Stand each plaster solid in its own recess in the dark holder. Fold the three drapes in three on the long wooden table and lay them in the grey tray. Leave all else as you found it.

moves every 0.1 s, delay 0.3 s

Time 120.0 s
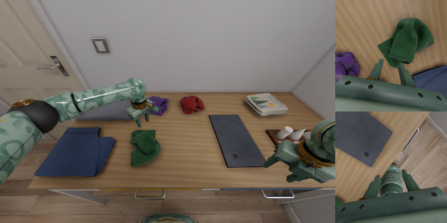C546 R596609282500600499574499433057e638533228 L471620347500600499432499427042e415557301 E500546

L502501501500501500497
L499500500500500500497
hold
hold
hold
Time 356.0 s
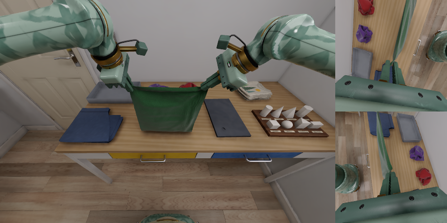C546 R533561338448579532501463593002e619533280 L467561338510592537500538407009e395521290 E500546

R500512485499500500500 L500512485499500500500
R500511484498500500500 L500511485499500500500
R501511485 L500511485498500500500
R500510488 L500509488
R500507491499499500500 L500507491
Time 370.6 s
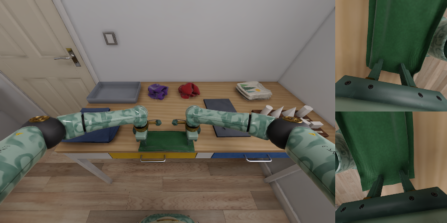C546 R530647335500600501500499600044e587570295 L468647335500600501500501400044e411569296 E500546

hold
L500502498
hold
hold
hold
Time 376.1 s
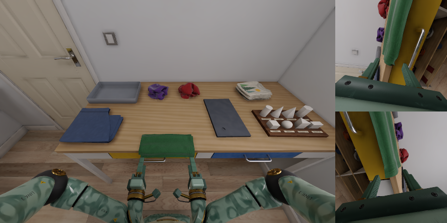C546 R530650308500512599500401512062e586601269 L469650308500513599500599487062e412600269 E500546

R500500522 L500500523
R500500518 L499500518
R500499512 L500499512
R500498507500500500494 L500498507499500500494
R500496503 L500496503
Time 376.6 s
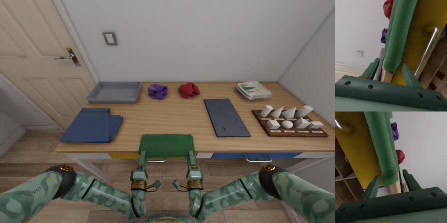C546 R530650319500507600500400507062e584599273 L469650319500506600500600494062e416599273 E500546

R500494500500500500494 L500494500500500500494
R500493499 L500493499
R500494498500500500492 L500493498500500500492
R500494495 L500494495
R500495493500500500493 L500495493500500500493
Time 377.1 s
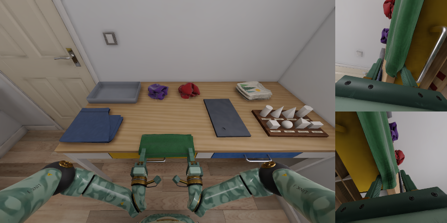C546 R530648321500507600500400507050e584598274 L469648321500507600500600493050e415597275 E500546

R500495492 L500495492
R500495493500500500495e501499500 L500495493501500500495
R500496494 L500497494
L500498497
R500499501 L500498501
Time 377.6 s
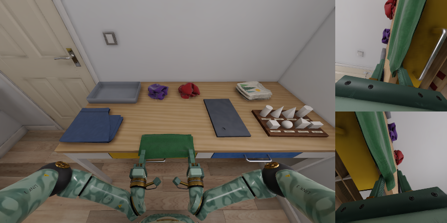C546 R530646317500507600500400507030e586598273 L469646318500507600500600493030e413597274 E500546

R500498505 L500498505
R500499507 L500499507
R500500508 L500500508e502496507
R500499506 L500500506
R500499504 L500499504
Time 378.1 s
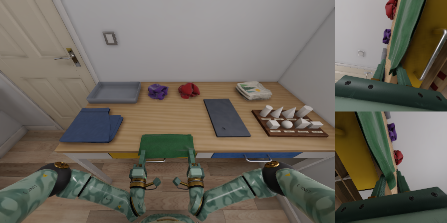C546 R530645318500507600500400507030e586597274 L469645319500506600500600494030e413597274 E500546

hold
hold
R500500500 L500500500
hold
hold
R500500498 L500499499499500500500
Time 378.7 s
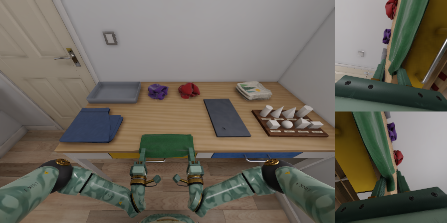C546 R530645321500507600500400507030e586596275 L469645321500507600500600493030e413596276 E500546

R500500496500500499497 L500499497
R500500495500500499497 L500500495
R500500494 L500500493500500500496
R500499493 L500500493
R501500493 L500500494500500500497
R501500495 L500500495
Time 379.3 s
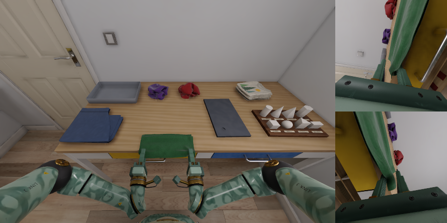C546 R530645319500507600499400507027e586597274 L469645319500508600500600492029e413596275 E500546

R500500497500500500497
R500499498500500500497
R500500499 L500499499
R500500500
hold
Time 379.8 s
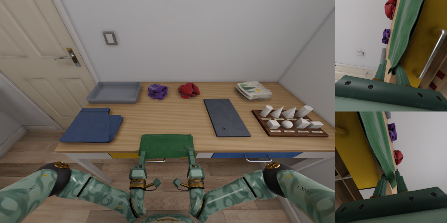C546 R530645316500507600499400507024e587598273 L469645317500508600500600492026e412597274 E500546

R500499500500500500503
R500499495 L500500496
R500499489500500501503 L500500490500500499505
R500498483 L499499483
R500497480500500501503e502504492 L499497479500500500503
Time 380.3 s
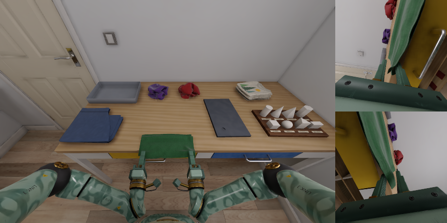C546 R530645316500507600499400507027e587598272 L469645316500508600500600492026e412597273 E500546

R499496481495500500500 L500495480496500500500
R499494486489500500503 L500494486489500500503e491493503
R500492492485500500500 L499493492484500500500e489488509
R501491495483500500504 L500492495483500500503e488486510
R501491496483500500500 L500491496483500500500e488486508
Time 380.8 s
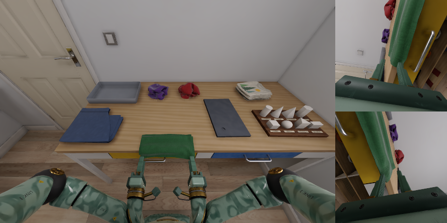C546 R530644307500515599501401515036e589598270 L469644307500515599501599485036e409598270 E500546

R500490496483500500500 L500490496483500500500e489486508
R500491500483500499500 L500491500484500500500e490485510
R500492504484500499500 L500492504484500500500e491483512
R500493508484500500500 L500493508483500500500
R500494510483500500503 L500493510483500500504
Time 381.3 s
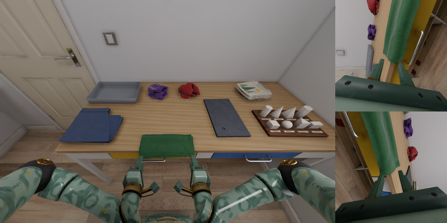C546 R530639305500545589500411545040e596591274 L468639306500544590501590456039e403590275 E500546

R500493512483499500500 L500494511483500501500
R500493512483499500503e505475517 L500494511483500501500
R500493511483500500500e504475517 L500493511483500500500
R500493511483500500500 L499492511483500500500
R500493511483500500500 L499493511483500500500e497473514
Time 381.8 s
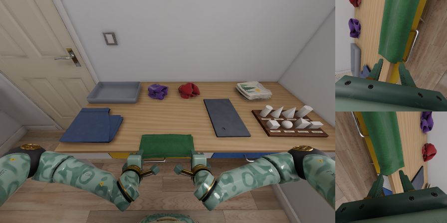C546 R530636310500570572500428570044e600581281 L469636311500570572500572430043e399580282 E500546

R501494512483500499500 L500495512483500500500
R501497514483500499500 L500498514483500500500
R500501516483500500500 L499501516483500500500
R500504517483500500500 L499503517483500500500
R500505518483500500500 L500505518483500500500
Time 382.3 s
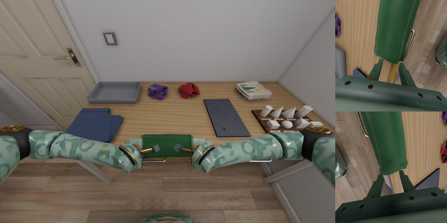C546 R530633317500588547500453588044e601569288 L469633317500588547500547412043e398567289 E500546

R500505519484500500500 L500506519483500500500
R500505519484500500500 L500505518483500500500
R500505516485500500500 L500505516485500500500
R500505513487500500500 L500506513487500500500
R500506508490500500500 L500506508490501500500
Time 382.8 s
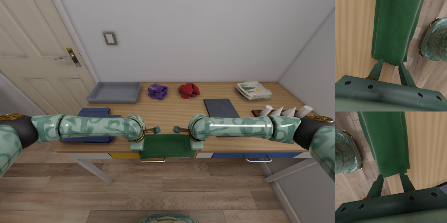C546 R530635327500598518500482598044e596564293 L468636327500598517500517402043e402562294 E500546

R500507504492500500500 L500506504493500500500
R500506501 L500505501496500500500
R500502500
R500500499500500500500
hold
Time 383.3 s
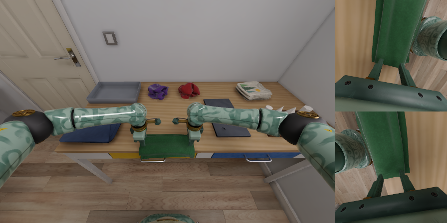C546 R530639331499600500500500600044e591565296 L469639331501600500500500400043e408563296 E500546

L500500499
R500501500 L500502499
R501504500 L500504499
R501508500500500499500 L500507500
R501511499 L500510500
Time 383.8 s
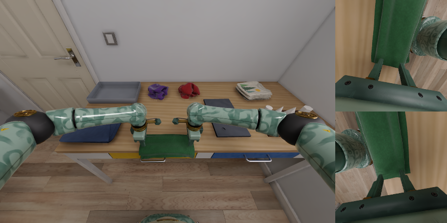C546 R530639331499600500500500600044e591565296 L469639331501600500500500400043e408563296 E500546

R500512499 L499512500499500501500
R500512500 L499512499
R500510500 L500509499
R500507499 L500506499
R500503500
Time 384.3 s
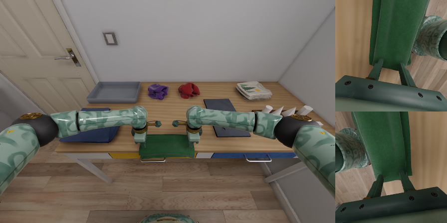C546 R530645331500600500500500600044e589568295 L468645331500600499500499400043e410566296 E500546

hold
hold
R500500499
L500500500
hold
R500500499
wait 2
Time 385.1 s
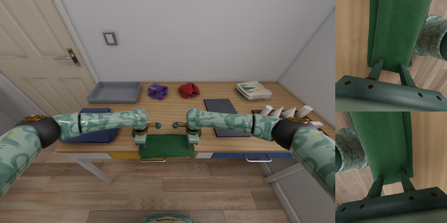C546 R530647331500600500500500600044e589569295 L468647331500600500500500400043e410567296 E500546

R500499499
R500500499
L500501500
R500501500 L500502500
R500502500
L500501499
R500502499 L500502499
hold
L500502500
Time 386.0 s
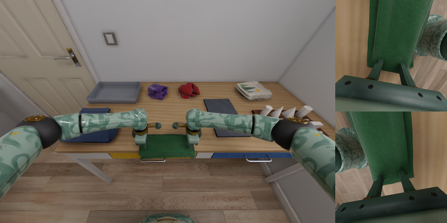C546 R530647331500600500500500600044e589569295 L468647331500600500500500400043e410568296 E500546

R500501502 L500502502
R500501505 L500502505
R500502509 L500502509500500500503
R500502513 L500502513500500500503
R500501515 L500502515
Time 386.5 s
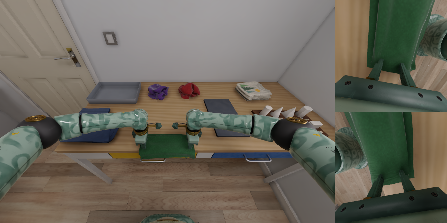C546 R530647331500600501500499600044e588570295 L468647332500600500500500400043e411568296 E500546

R500501516 L499502515
R500501516 L499502516
R500501516 L499502516
R500501516 L500502516
R500501516 L500502515
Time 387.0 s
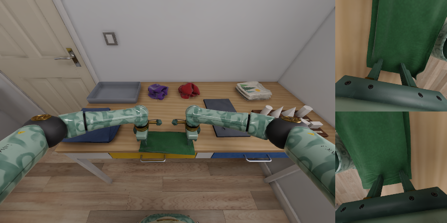C546 R530648338500600500500500600044e584570297 L469647338500600500500500400045e415568297 E500546

R500501516 L499502515
R500501516 L499501515
R500501513 L499502514
R500501510 L500502511500500500497
R500501507 L500501506500500500490
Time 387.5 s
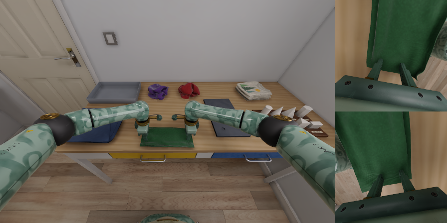C546 R530648346500600500500500600044e578570298 L469647346500600500500500400046e420568299 E500546

L500502502500500500497
L500502500500500500509
hold
hold
hold
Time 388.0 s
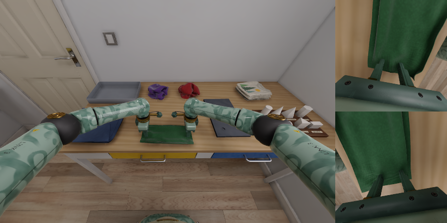C546 R530648349500600500500500600044e576570299 L469647350500600500500500400044e422569299 E500546

R501497500 L499497499
R501493499 L499493499
R500487498 L500488497
R500483495500499499503 L500485494500500500503
R500485490 L499486489500499500503
R500490485 L500490484
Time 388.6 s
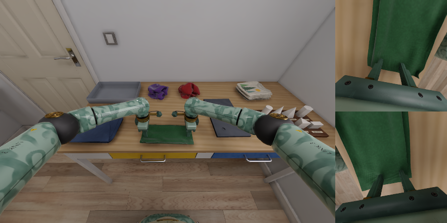C546 R530645349500600500500500600044e578568298 L469645349500600500500500400045e421567299 E500546

R500493482 L500493481500500500500
R501494481 L500494481
R500495482 L500494483
R500496484499500501503 L500495486
R500497488 L500497489500500500503
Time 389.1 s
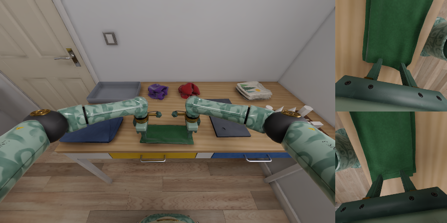C546 R530640342501600500500500600047e584566298 L468640341500600500500500400048e414564298 E500546

R500497492 L500498492
R500498496 L500498495
R500499498 L500499498
hold
hold
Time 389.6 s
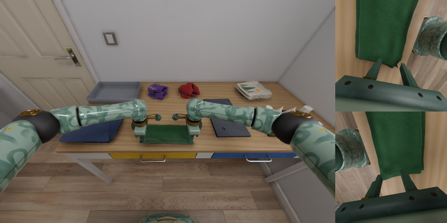C546 R530638336500600500499500600050e588565297 L468638336500600501500501400051e410563297 E500546

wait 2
R500503499 L501503499
R500506498501501500500 L501506498
R500510496502501500500 L502510497
R500512495 L503512497501500500500
R500514494502500500500 L503513497502500500500
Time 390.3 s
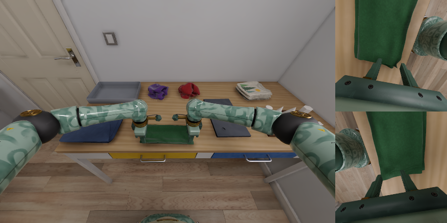C546 R530639336500600500500500600050e588566296 L469639336500600500500500400051e411564297 E500546

R499514495 L503513497
R500510496 L502510497501501499500
R500506497501500500500 L502506498
R500503498 L501502499501500500500
R500501499
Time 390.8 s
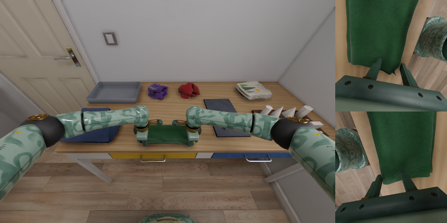C546 R530646334500600502500498600050e588569295 L470646335500600502500502400051e412568296 E500546

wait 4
R500499500
hold
R500499500
L500499499
hold
hold
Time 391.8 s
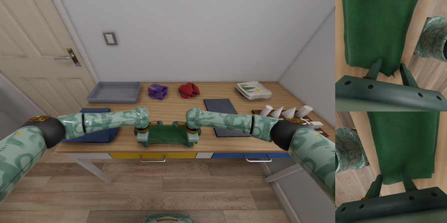C546 R530647333500600503500497600050e588570295 L470647334500600503500503400051e412568296 E500546

hold
R500501500 L500501500
L500502500
R500501499 L500502499
R500501499 L500501499
R500502500 L500501500
R500502501500500500492 L500501501500500500494
R500501502 L500501502
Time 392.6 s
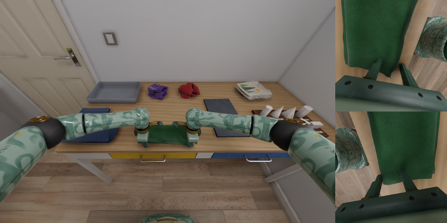C546 R530647333500600503500497600050e588570294 L470647334500600503500503400051e412569296 E500546

R500501503500500500490 L500500502500500500493
R500501503 L500500503
R500501503 L500501503500500500494
R500501503 L500501503
R500501503500500500490 L500501503500500500493
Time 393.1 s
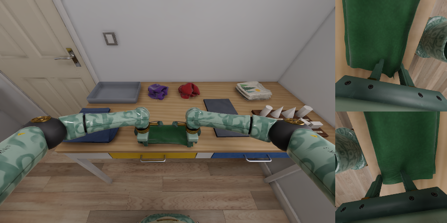C546 R530648335500600503500497600050e587571295 L470648336500600503500503400039e413569296 E500546

R500501504500500500490 L499501504
R500501504500500500490 L499501503500500500494
R500501504 L499501503
L500501503
hold
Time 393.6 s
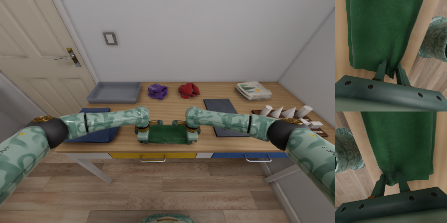C546 R530648336500600503500497600022e586570295 L470648337500600503500503400021e414569297 E500546

hold
hold
R500501501500500500492 L499502500500500500494
R500501502 L499502502
R500501503500500500490 L500501502499500500495
R500501503 L500501503
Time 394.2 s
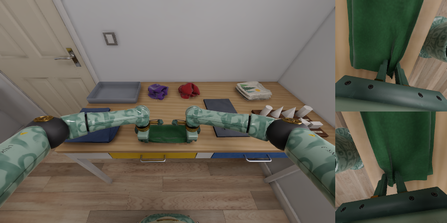C546 R530648337500600503500497600022e586570295 L470648338500600503500503400018e414569297 E500546

R500501503500500500496 L500502503500500500495
R500501503
R500501503500500500497 L499501502
R500501503 L499501503
R500501503 L499501503500500500495
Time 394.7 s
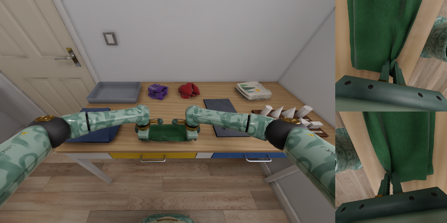C546 R530648338500600503500497600009e585571296 L470648339500600503499503400011e415569297 E500546

hold
L500502501500500500495
L500502500500500500495
hold
hold
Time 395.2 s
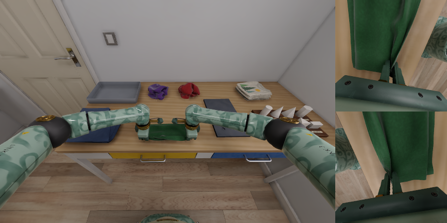C546 R530648339500600503500497600007e584570296 L470648340500600503499503400008e416569297 E500546

R500498500502500500500 L500499500501499500500
R500495501503500501500 L500495501503499500500
R500490503505500501500 L499490502505500500500
R500486504506500500500 L500487502506500500500
R500485504506500500500 L500486503506500500500
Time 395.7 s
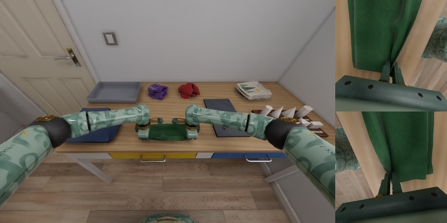C546 R530647339500600505500495600007e586570295 L470647340500600504500504400003e415569297 E500546

R500486504506500500500 L500486504506500500500
R500486505506500500500 L500486505506500500490
R500486506506500500500 L500486506506500500500
R500486506506500500500 L500487505506500500500
R500486505505500500500 L500487505506500500500
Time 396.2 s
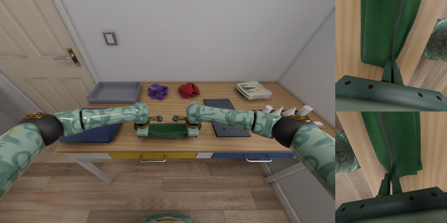C546 R530640342500599516500484599007e589567295 L470640342500599515500515401003e411565297 E500546

R500489504504500500500 L500489505505500500500
R500492503504500500500 L500492504503500500500
R500496502 L499496502502500500500
hold
hold
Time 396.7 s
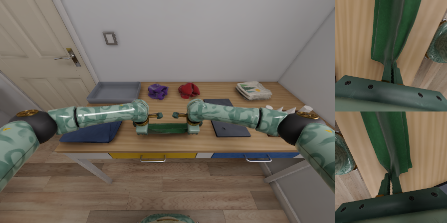C546 R530634345500597525500475597007e591565296 L470634345500597524500524403003e409563297 E500546

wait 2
R500496501501500500500 L500496501501500500500
R500491504503500500500 L500491504503500500500
R500485508505500500500 L500485507505500500500
R500482510506500500500 L501482509506500500500
R500480510506500500500 L501480511506500500500
